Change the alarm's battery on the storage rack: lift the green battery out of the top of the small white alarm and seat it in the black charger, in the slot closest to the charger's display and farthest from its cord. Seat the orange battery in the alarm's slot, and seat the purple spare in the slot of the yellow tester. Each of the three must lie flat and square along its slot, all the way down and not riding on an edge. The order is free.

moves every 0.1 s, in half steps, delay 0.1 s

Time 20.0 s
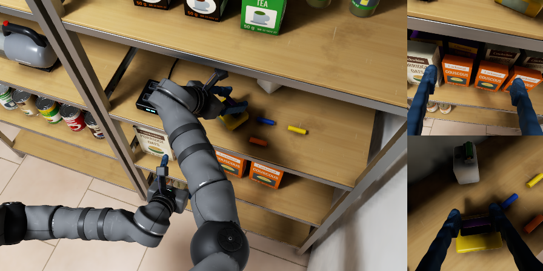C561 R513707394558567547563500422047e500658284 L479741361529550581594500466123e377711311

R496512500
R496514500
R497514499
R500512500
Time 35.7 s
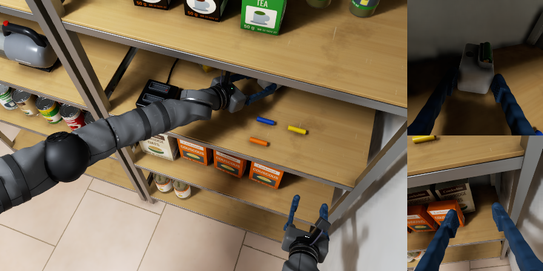C561 R562741331529550582594500466058e545670204 L535713415573537557561500421059e423663330

hold
L500496500
L500490500
L497480499496500500500
L495474494491500500500
L484470481481498503500
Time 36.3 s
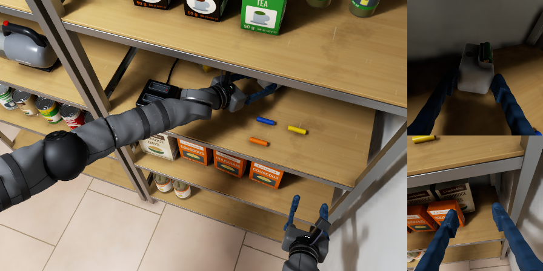C561 R562741331529550582594500467058e545670204 L535712415573538557562499421059e420664333

L472468467471494505500
L461468452468488507500e429528542
L453474441470480511500
L448480436477472512500
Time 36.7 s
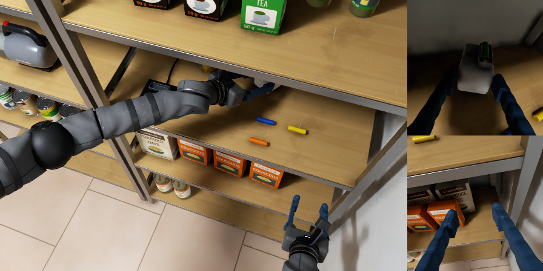C561 R562741331529550582594500467058e545670204 L531707410569548554565490425059e409668340

L445484434486464512500
L443490430494458510500
L444498427501454511500
L443504426509448509500
